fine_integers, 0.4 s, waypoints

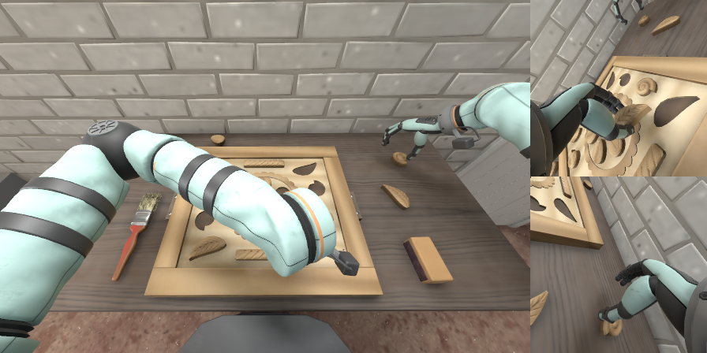R 570 -370 79, 0 1 -100, 80 59 1, 57, tips 12 4 105, 18 74 106, 3 74 106. L 354 -68 81, 0 2 -100, -95 30 0, 28, tips 13 -17 104, 17 -57 106, 3 -58 106. Base. Head 0 40. Camera 183 -3 451, 62 0 -79, 0 -100 0
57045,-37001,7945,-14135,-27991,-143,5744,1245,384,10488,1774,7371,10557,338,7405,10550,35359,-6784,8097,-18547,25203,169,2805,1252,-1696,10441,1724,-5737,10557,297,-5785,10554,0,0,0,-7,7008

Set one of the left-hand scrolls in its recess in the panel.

59845,-42465,5095,-13723,-28279,63,5756,1250,382,10488,1771,7392,10556,342,7425,10552,32668,-12036,6381,-17673,25945,157,1331,1382,-3165,10154,1689,-4793,10328,350,-5255,10431,-3,-3,-1,-5,7007
